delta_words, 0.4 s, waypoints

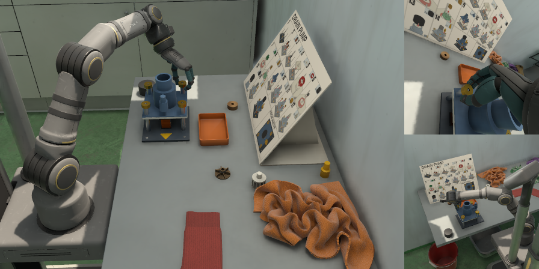R -68 704 1104, 0 100 0, 79 0 -62, 26, tips 13 20 105, 18 58 105, 4 59 105. Base. Camera 809, -1 63 77, 100 1 0

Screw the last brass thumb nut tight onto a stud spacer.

R right 29 near 5 tipaway 0 close 1t500500500i500499500m500500500 B501499500
